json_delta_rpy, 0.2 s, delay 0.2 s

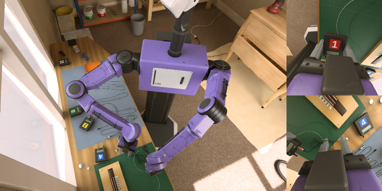R 456 -203 877, 26 -16 -95, -16 -98 13, 39. L 506 -33 841, -7 3 -100, 49 -87 -6, 64. Base. Camera 724 -116 1860, -57 -2 -82, -10 99 5

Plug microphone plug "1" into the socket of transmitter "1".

{"right": {"position": {"x": -0.1, "y": -0.4, "z": -0.1}, "rotation": {"roll": 0.3, "pitch": 0.1, "yaw": -0.6}}, "left": {"position": {"x": 0.4, "y": 0.3, "z": -8.0}, "rotation": {"roll": -0.2, "pitch": -0.1, "yaw": -0.3}, "grip": 0.86}}
